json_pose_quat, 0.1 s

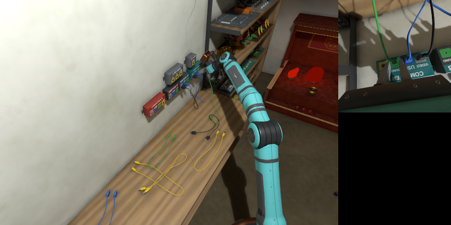R 917 -585 264, 80 9 -59, -11 99 0, 23. Camera 213 449 1037, 52 -51 -68, -73 -68 -6
{"arm": {"position": [0.917, -0.585, 0.264], "rotation": [0.450, -0.049, 0.891, 0.024], "gripper": 0.023}}

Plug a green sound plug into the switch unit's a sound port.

{"arm": {"position": [0.912, -0.585, 0.269], "rotation": [0.450, -0.050, 0.892, 0.025]}}
